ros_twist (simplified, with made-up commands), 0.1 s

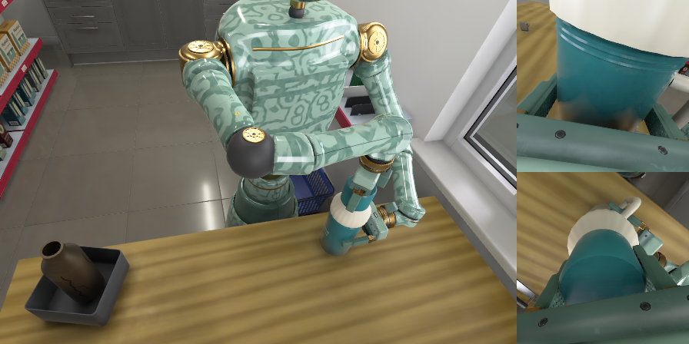R 398 46 234, 0 -1 -100, -57 82 -1, 73. L 397 37 89, -21 -96 -18, -98 21 0, 93. Base. Camera 716 -397 817, -61 30 -73, 39 92 5

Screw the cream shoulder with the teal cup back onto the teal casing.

right_twist: {linear: {x: -0.001, y: -0.009, z: -0.017}, angular: {x: 0.00, y: 0.00, z: 0.00}}
right_gripper: {position: 0.063}
left_twist: {linear: {x: 0.000, y: 0.000, z: 0.000}, angular: {x: 0.00, y: 0.00, z: 0.00}}
left_gripper: {position: 0.087}
cmd_vel: {linear: {x: 0.000, y: 0.000}, angular: {z: 0.00}}
